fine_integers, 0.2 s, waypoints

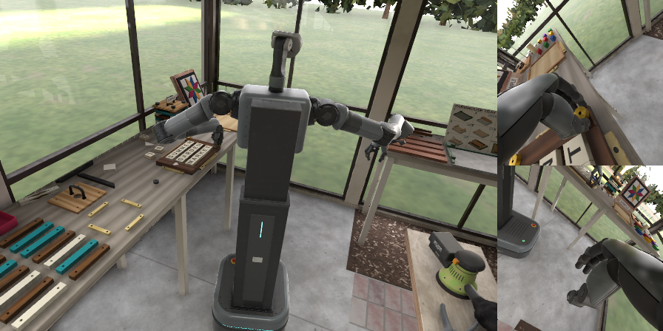R 371 -617 937, -1 -2 -100, 28 96 -2, 44, tips 17 17 124, 26 77 125, 6 77 124, -13 40 67. L 450 288 893, -1 1 -100, -95 32 1, 20, tips 17 -29 123, 25 -65 125, 6 -66 125, -13 -40 61. Base. Camera -1212 63 1744, 86 1 -51, 6 -100 8
37088,-61744,93726,-4478,-31013,274,4384,1662,1651,12364,2626,7684,12488,560,7685,12406,-1311,4032,6662,44998,28777,89303,18340,-25495,-199,1975,1671,-2915,12306,2517,-6530,12492,560,-6551,12456,-1323,-4036,6140,0,0,0

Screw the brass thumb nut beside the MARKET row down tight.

37121,-61750,93714,-4480,-31010,282,4367,1681,1602,12363,2635,7678,12491,560,7650,12402,-1328,4027,6590,44927,28876,89234,12853,-28652,-80,475,1788,-4223,11956,2419,-5740,12234,560,-5881,12231,-1320,-4035,5944,-11,0,2
